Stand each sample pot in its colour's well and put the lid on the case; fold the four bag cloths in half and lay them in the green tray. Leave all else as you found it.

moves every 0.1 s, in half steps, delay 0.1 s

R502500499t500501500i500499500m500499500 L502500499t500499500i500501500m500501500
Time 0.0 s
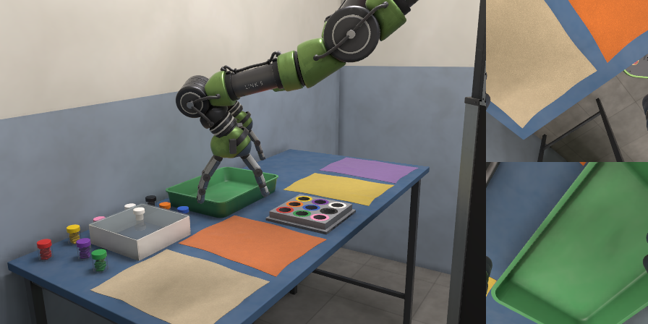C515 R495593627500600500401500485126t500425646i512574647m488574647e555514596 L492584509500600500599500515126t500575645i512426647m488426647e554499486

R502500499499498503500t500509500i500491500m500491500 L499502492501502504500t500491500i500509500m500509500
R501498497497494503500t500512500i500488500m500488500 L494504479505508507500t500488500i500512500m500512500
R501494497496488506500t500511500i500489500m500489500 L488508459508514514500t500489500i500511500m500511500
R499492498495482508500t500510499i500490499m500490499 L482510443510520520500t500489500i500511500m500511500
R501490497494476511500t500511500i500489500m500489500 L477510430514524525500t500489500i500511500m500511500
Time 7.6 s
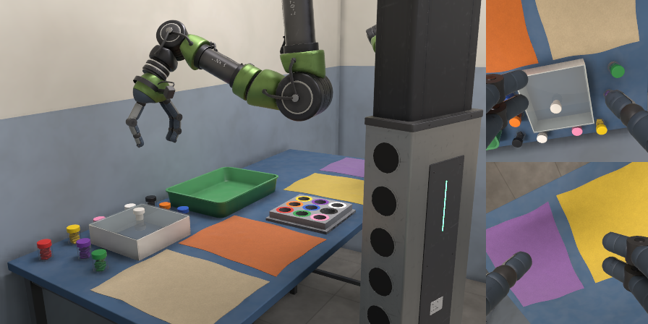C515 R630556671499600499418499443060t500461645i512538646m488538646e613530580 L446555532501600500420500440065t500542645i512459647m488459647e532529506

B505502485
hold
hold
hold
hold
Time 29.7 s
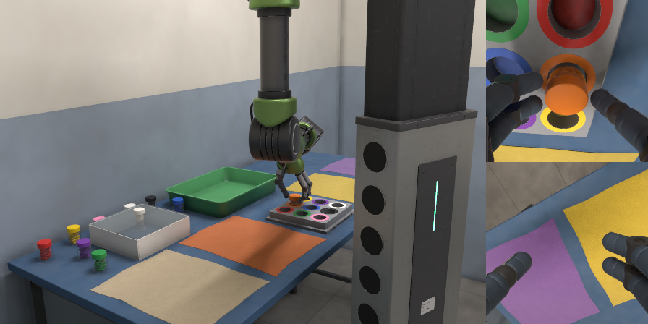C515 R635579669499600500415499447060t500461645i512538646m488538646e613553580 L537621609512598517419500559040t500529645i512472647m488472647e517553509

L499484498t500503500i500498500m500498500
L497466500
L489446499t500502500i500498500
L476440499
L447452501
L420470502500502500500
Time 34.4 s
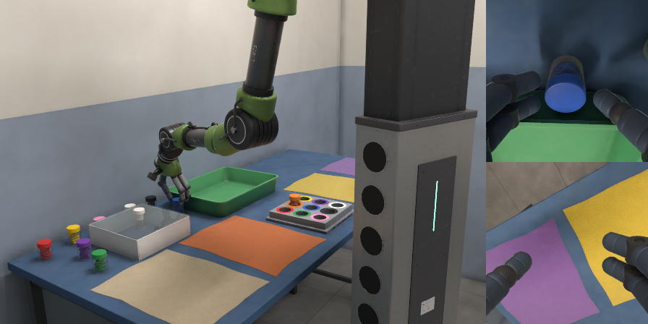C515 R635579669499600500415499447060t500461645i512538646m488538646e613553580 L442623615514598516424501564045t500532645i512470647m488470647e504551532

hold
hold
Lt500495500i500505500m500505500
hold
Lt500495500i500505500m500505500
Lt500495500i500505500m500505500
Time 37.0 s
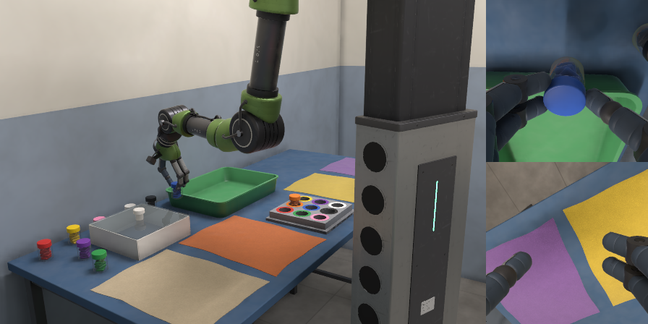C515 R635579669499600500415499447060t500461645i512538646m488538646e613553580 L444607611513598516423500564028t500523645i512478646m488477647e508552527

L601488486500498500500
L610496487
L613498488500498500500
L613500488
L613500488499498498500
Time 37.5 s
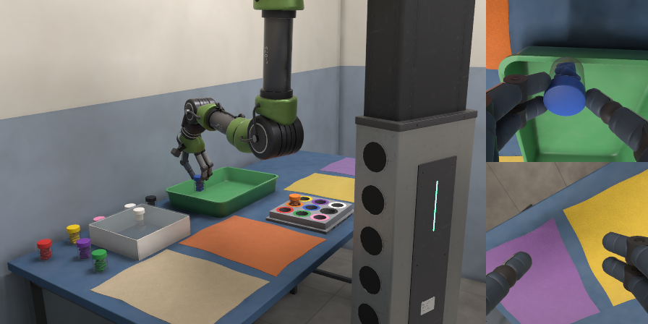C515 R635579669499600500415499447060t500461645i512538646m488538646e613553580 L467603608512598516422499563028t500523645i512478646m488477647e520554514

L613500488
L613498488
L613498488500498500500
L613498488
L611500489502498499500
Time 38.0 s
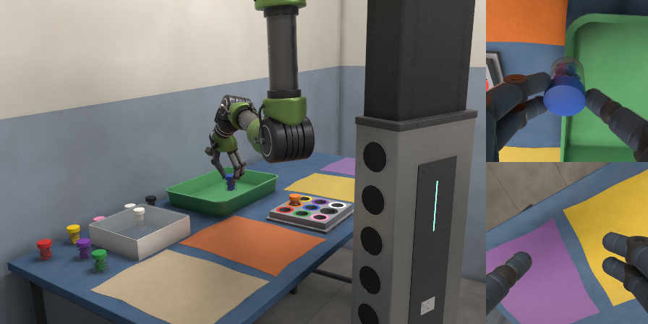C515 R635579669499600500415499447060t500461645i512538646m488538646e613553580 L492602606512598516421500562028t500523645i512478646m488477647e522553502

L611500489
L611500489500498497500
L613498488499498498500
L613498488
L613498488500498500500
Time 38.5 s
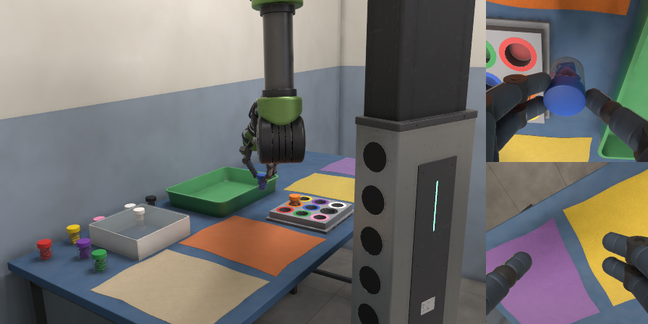C515 R635579669499600500415499447060t500461645i512538646m488538646e613553580 L514601604512598516420500560028t500523645i512478646m488477647e518552498

L614500489
L611502489500498497500
L607506490
L589518491499498498500
L568534492
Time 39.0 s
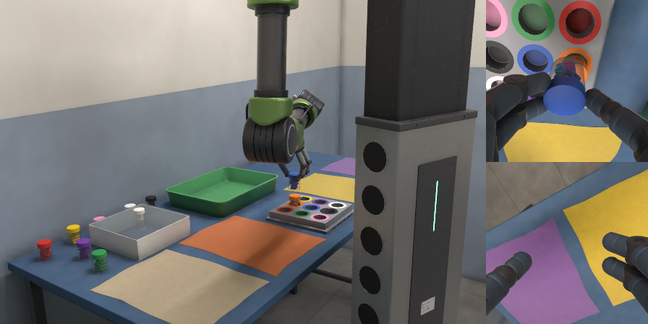C515 R635579669499600500415499447060t500461645i512538646m488538646e613553580 L538601601511598517419499559028t500523645i512478646m488477647e513552502

L543548494
L528556496
L515550496
L508540497
L504524499
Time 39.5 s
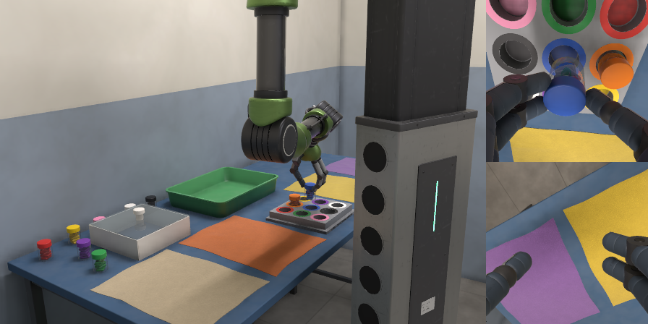C515 R635579669499600500415499447060t500461645i512538646m488538646e613553580 L549611600511598516419499559028t500523645i512478646m488477647e514553506

hold
L502504499t500490497i500509497
hold
hold
L499504498
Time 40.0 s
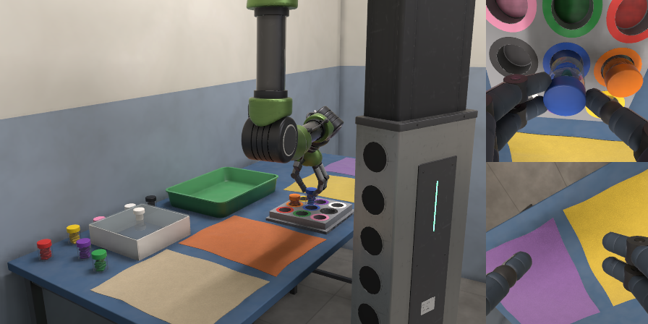C515 R635579669499600500415499447060t500461645i512538646m488538646e613553580 L549613600511598516419500559028t500523645i512479646m488477647e514553506

L500508500502502499500
L500512500
L499512498
L500514497
L500514497
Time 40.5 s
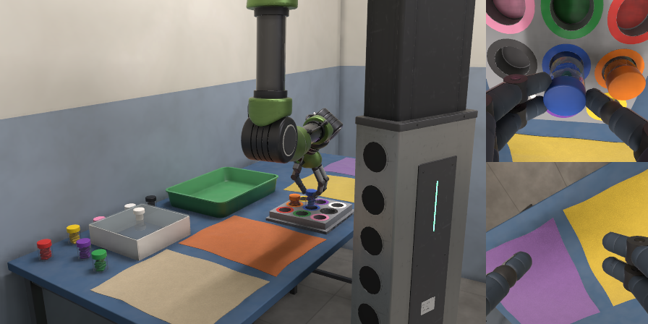C515 R635579669499600500415499447060t500461645i512538646m488538646e613553580 L549615600512598517419500559028t500523645i512479646m488477647e514553506

L502514499
L500514500
L500514500
L499514498
L499514498
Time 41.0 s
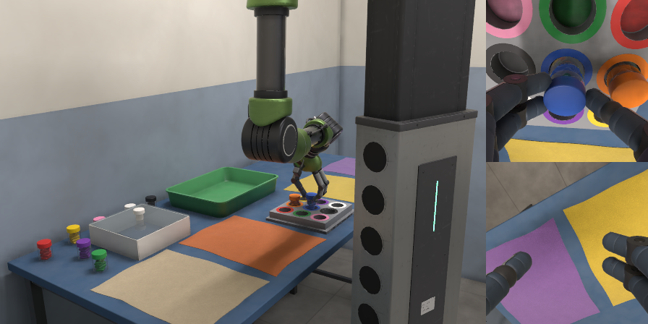C515 R635579669499600500415499447060t500461645i512538646m488538646e613553580 L549618600512598517419500559028t500523645i512479646m488477647e514553506

L499514498
L500514500
L500514500
L500512500
L500510497
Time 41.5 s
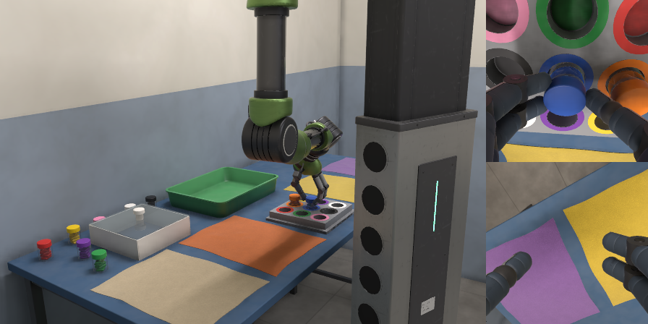C515 R635579669499600500415499447060t500461645i512538646m488538646e613553580 L549621600512598517419500559028t500523645i512479646m488477647e514553506

L500508497
L500508497
hold
L500502500
hold
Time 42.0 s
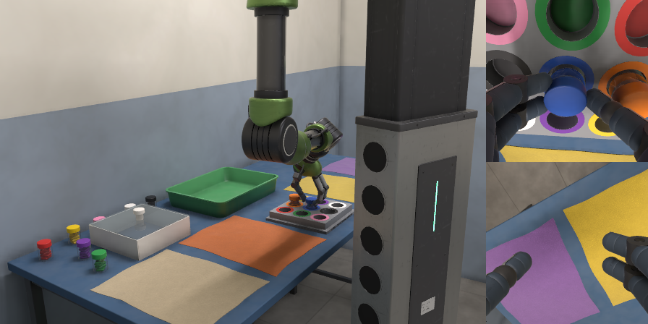C515 R635579669499600500415499447060t500461645i512538646m488538646e613553580 L549621600512598517419500559028t500523645i512479646m488477646e514553507

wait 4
Lt500492498i500507498m500507498
Lt500497499i500503499m500503499
L500502497t500501500i500499500m500499500
Lt500502500i500498500m500498500
Lt500503500i500497500m500497500
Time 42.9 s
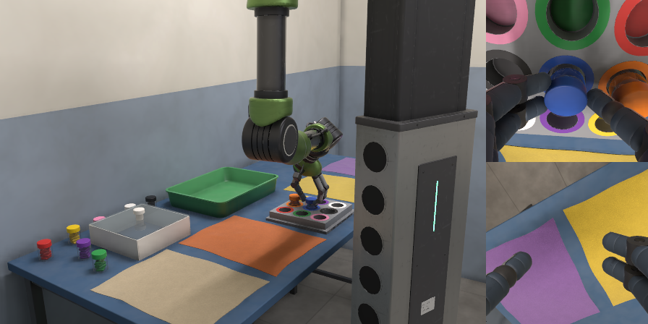C515 R635579669499600500415499447060t500461645i512538646m488538646e613553580 L549621600512598517419500559031t500525645i512478646m488476646e514553507

Lt500503500i500496500m500496500
Li500497500m500497500
Li500497500
Lt500501500
Li500498500
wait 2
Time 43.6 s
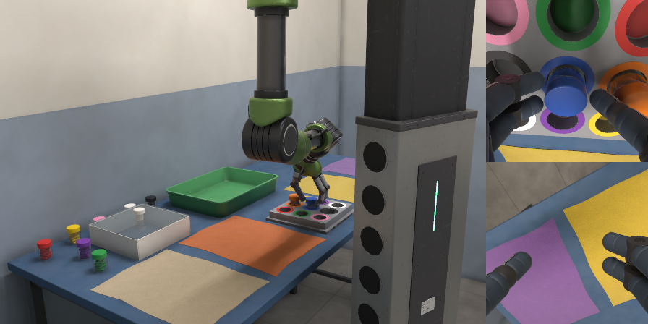C515 R635579669499600500415499447060t500461645i512538646m488538646e613553580 L549621600512598517419500559039t500528645i512473646m488472647e514553507

L500484500
L497464500
L488446501500498500500
L472440504500494500500
L443452509500488500500
L416472513500482500500
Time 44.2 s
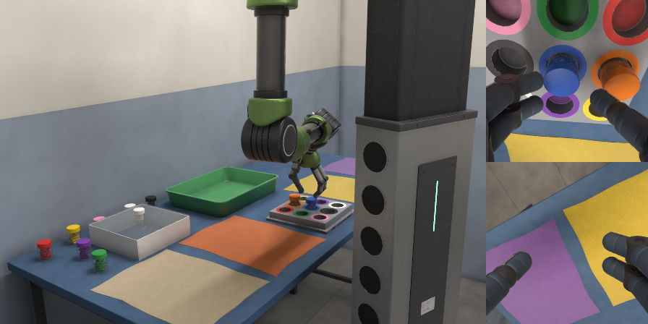C515 R635579669499600500415499447060t500461645i512538646m488538646e613553580 L547613601512598517419500558039t500529645i512472646m488472647e514553505

L396488516500478500500
L387496518500476500500
L385498519500474500500
L385500519501474502500
L384500520501474502500
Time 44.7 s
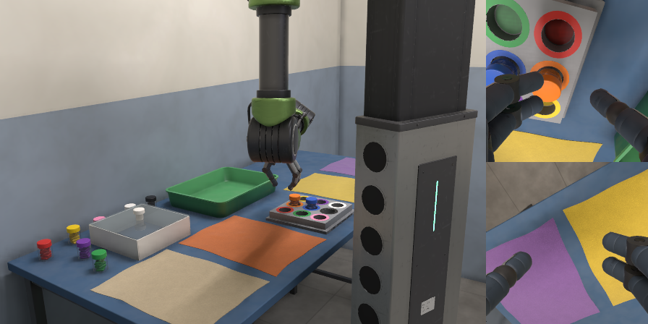C515 R635579669499600500415499447060t500461645i512538646m488538646e613553580 L523609605510598519410501543039t500529645i512472646m488472647e517553502

L384500520501474502500
L384500520501474502500
L384500520500474503500
L382500519500474503500
L384498520500474503500
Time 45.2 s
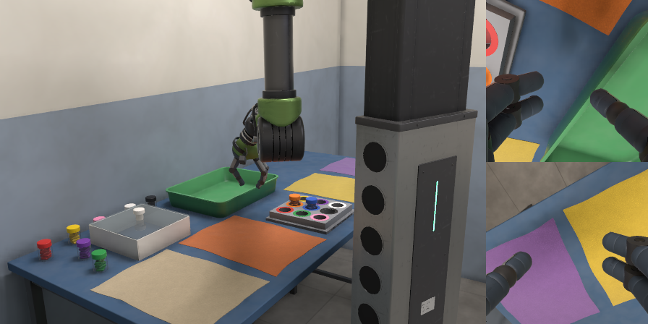C515 R635579669499600500415499447060t500461645i512538646m488538646e613553580 L500609609507598520404501527039t500529645i512472646m488472647e520553507

L382500519501474502500
L384500520501474502500
L384500520501476502500
L384498520500476503500
L384498520500474503500
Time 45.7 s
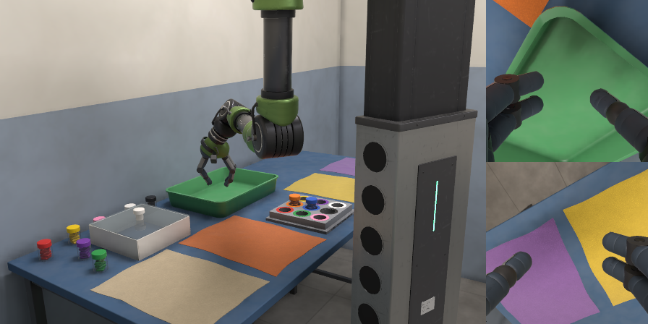C515 R635579669499600500415499447060t500461645i512538646m488538646e613553580 L474608613503598521400501508039t500529645i512472646m488472647e518554518

L384498520498474501500
L384498520500474500500
L385498519500474500500
L384498518501474502500
L387500518500476503500
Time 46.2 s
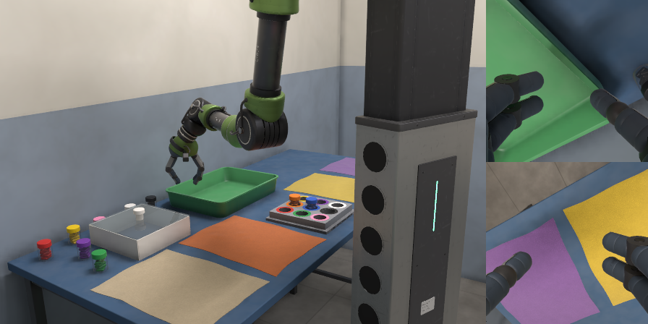C515 R635579669499600500415499447060t500461645i512538646m488538646e613553580 L446608619498598521401501486039t500529645i512472646m488472647e506550536

L394506517500480503500
L406514516500484503500
L425526511501488502500
L442534507
L458536505
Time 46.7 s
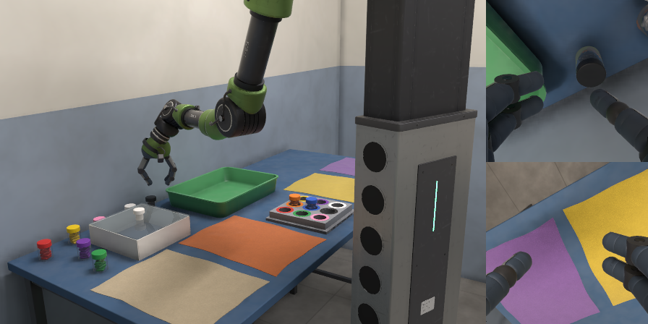C515 R635579669499600500415499447060t500461645i512538646m488538646e613553580 L426610622495598520403501474039t500529645i512472646m488472647e496545546

L470530504
hold
L494508499
hold
hold
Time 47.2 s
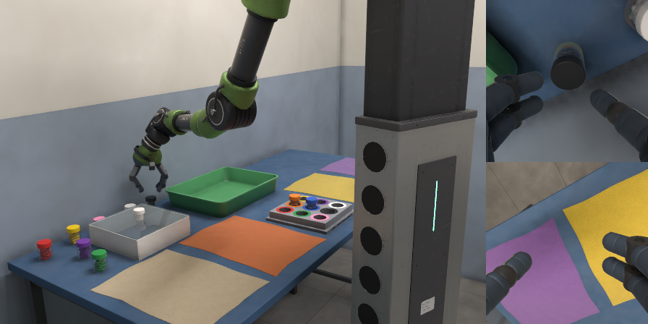C515 R635579669499600500415499447060t500461645i512538646m488538646e613553579 L420615623495598521404501473039t500529645i512472646m488472647e492543550

Lt500504500i500496500m500496500
L500506500
L500510500
L500514500
L502514499
L500516497
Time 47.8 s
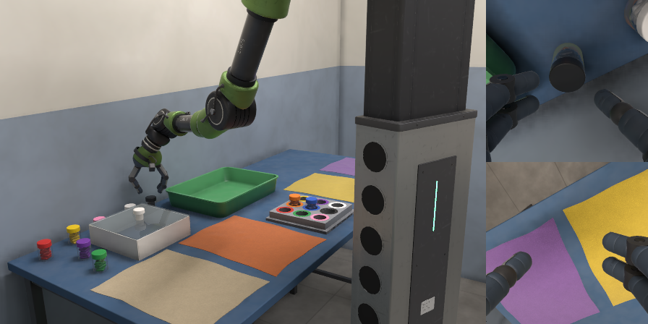C515 R635579669499600500415499447060t500461645i512538646m488538646e613553580 L420617623494598521404500473046t500532645i512469646m488469647e491542550

L500514497498500501500
L500516497
L502516499
L502516499
L502514499
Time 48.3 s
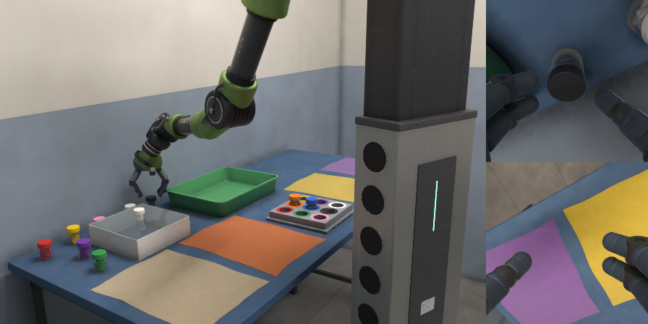C515 R635579669499600500415499447060t500461645i512538646m488538646e613553580 L420620623494598520404500473047t500532645i512468646m488469647e491542551

L502514499
L500516497
L500516497
hold
hold
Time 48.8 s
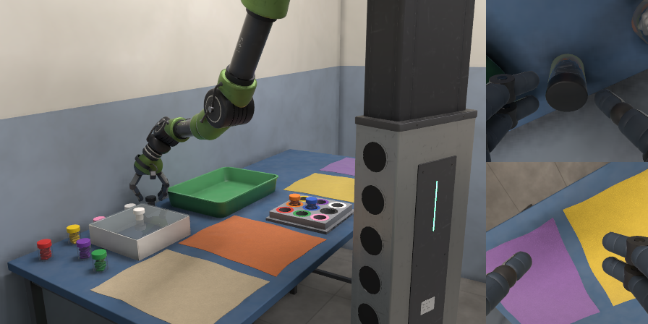C515 R635579669499600500415499447060t500461645i512538646m488538646e613553580 L420623623494598520404500473047t500532645i512468646m488469647e490541552

L502502499
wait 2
Lt500496500i500504500m500505500
hold
Lt500496500i500504500m500505500
Lt500496500i500504500m500505500
